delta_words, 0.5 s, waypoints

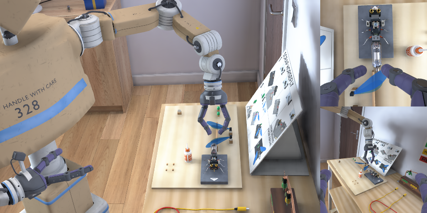R -297 701 871, 73 7 68, 68 -15 -72, 126, tips 0 -74 146, 0 74 147. L 100 913 1238, -2 94 -33, -100 1 9, 21, tips 0 20 146, 0 -18 146. Base. Camera 1030, -5 54 84, 100 10 0

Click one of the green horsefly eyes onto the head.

R right 0 tipaway 0 L right 29 down 16 away 184 tipaway 15 tipright 1 open 1t500501500i500499500 B500500500
